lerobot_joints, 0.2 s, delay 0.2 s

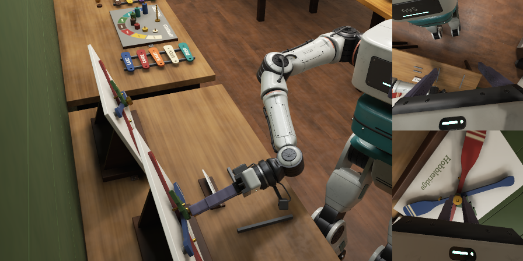R joints 95 9 -112 65 -149 73 -23, 768 -160 182, 85 -41 -35, 51 40 76, 27. L joints 156 25 -114 85 147 -105 54, 350 130 434, 0 0 -100, 0 100 0, 128. Torso joints 314. Base. Camera 1249 396 997, -52 -59 -61, -74 68 -3
{"right_j1.pos": 94.7, "right_j2.pos": 9.1, "right_j3.pos": -112.4, "right_j4.pos": 64.6, "right_j5.pos": -149.5, "right_j6.pos": 73.3, "right_j7.pos": -22.7, "right_grip.pos": 21, "left_j1.pos": 156.0, "left_j2.pos": 25.1, "left_j3.pos": -114.3, "left_j4.pos": 85.0, "left_j5.pos": 146.8, "left_j6.pos": -104.9, "left_j7.pos": 54.5, "left_grip.pos": 100, "t1.pos": 314.3, "forward.pos": 0.0, "left.pos": 0.0, "turn_left.pos": 0.0}

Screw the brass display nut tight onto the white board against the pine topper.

{"right_j1.pos": 94.7, "right_j2.pos": 8.9, "right_j3.pos": -112.8, "right_j4.pos": 64.5, "right_j5.pos": -149.7, "right_j6.pos": 73.3, "right_j7.pos": 28.7, "right_grip.pos": 0, "left_j1.pos": 156.0, "left_j2.pos": 25.1, "left_j3.pos": -114.3, "left_j4.pos": 85.2, "left_j5.pos": 146.8, "left_j6.pos": -104.8, "left_j7.pos": 54.5, "left_grip.pos": 100, "t1.pos": 315.0, "forward.pos": 0.0, "left.pos": 0.0, "turn_left.pos": 0.0}
